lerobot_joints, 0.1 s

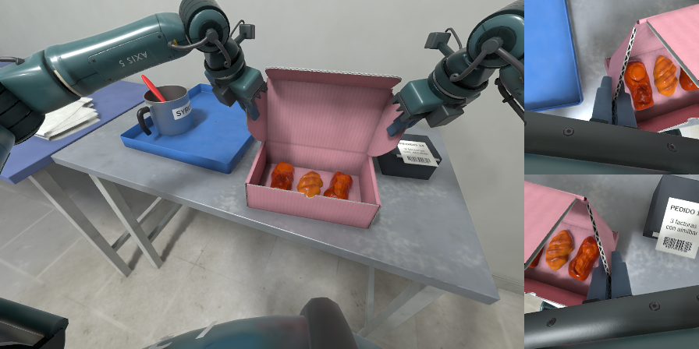R joints 73 33 -47 95 -116 99 20, 564 -153 184, 42 19 -89, 47 -88 3, 2. L joints 95 42 -79 97 -99 79 27, 563 148 184, 43 -20 -88, -47 -88 -3, 2. Torso joints 314. Base. Camera 110 19 428, 72 17 -68, 23 -97 0
{"right_j1.pos": 73.5, "right_j2.pos": 32.7, "right_j3.pos": -47.4, "right_j4.pos": 95.3, "right_j5.pos": -116.0, "right_j6.pos": 99.0, "right_j7.pos": 19.8, "right_grip.pos": 2, "left_j1.pos": 94.9, "left_j2.pos": 41.7, "left_j3.pos": -79.1, "left_j4.pos": 96.7, "left_j5.pos": -99.0, "left_j6.pos": 78.8, "left_j7.pos": 27.0, "left_grip.pos": 2, "t1.pos": 314.4, "forward.pos": 0.0, "left.pos": 0.0, "turn_left.pos": 0.0}

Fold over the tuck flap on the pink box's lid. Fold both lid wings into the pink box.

{"right_j1.pos": 73.0, "right_j2.pos": 31.6, "right_j3.pos": -48.6, "right_j4.pos": 99.0, "right_j5.pos": -120.7, "right_j6.pos": 100.4, "right_j7.pos": 31.5, "right_grip.pos": 3, "left_j1.pos": 95.2, "left_j2.pos": 40.6, "left_j3.pos": -79.9, "left_j4.pos": 100.0, "left_j5.pos": -103.7, "left_j6.pos": 80.2, "left_j7.pos": 40.6, "left_grip.pos": 3, "t1.pos": 314.2, "forward.pos": 0.0, "left.pos": -0.1, "turn_left.pos": 0.0}
